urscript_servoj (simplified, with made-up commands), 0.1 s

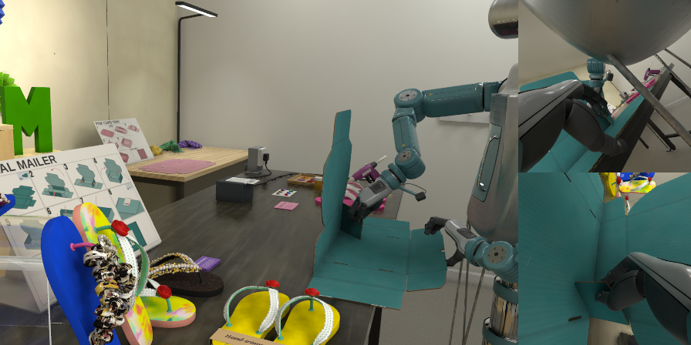R joints 86 14 -125 108 16 -63 66, 439 -20 959, 41 -29 -86, 59 81 1, 0, tips 15 39 123, 22 51 126, 6 50 124. L joints -39 40 -19 118 -23 27 34, 219 116 956, 47 -60 -64, -40 50 -77, 71, tips 17 -2 124, 21 -88 125, 4 -88 125. Torso joints 440. Base. Camera 294 1310 1337, 32 -93 -19, -94 -33 4
right: servoj([1.4986, 0.2373, -2.1778, 1.8802, 0.2836, -1.0983, 1.1471])
right: rq_move(255)
right: set_thumb([0.015, 0.039, 0.123])
right: set_index([0.022, 0.051, 0.126])
right: set_middle([0.006, 0.050, 0.124])
left: servoj([-0.6837, 0.7017, -0.3319, 2.0594, -0.4017, 0.4786, 0.5977])
left: rq_move(66)
left: set_thumb([0.017, -0.002, 0.124])
left: set_index([0.021, -0.088, 0.125])
left: set_middle([0.004, -0.088, 0.125])
set_torso([0.440])
set_base([0.000, 0.000, 0.0000])

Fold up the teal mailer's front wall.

right: servoj([1.4856, 0.2410, -2.1872, 1.8616, 0.2840, -1.0728, 1.1468])
right: set_thumb([0.020, 0.072, 0.105])
right: set_index([0.018, 0.024, 0.111])
right: set_middle([0.005, 0.041, 0.119])
left: servoj([-0.5292, 0.8668, -0.4516, 2.2328, -0.4086, 0.2018, 0.7432])
left: rq_move(102)
left: set_thumb([0.015, -0.007, 0.125])
left: set_index([0.021, -0.089, 0.125])
set_base([0.000, 0.000, -0.0002])
